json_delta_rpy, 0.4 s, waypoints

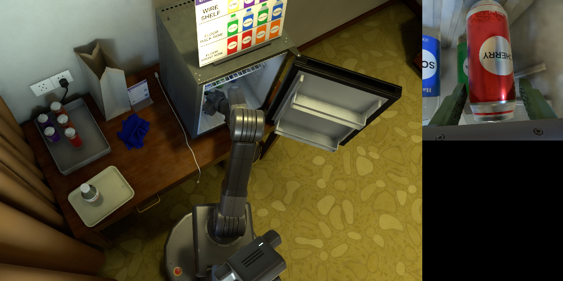R 623 87 918, 54 65 -53, -77 63 0, 65. Base. Camera -166 204 2343, 38 -10 -92, -6 -99 9

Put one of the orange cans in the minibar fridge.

{"arm": {"position": {"x": -97.3, "y": -107.3, "z": 5.4}, "rotation": {"roll": -1.9, "pitch": 1.8, "yaw": -0.4}}}
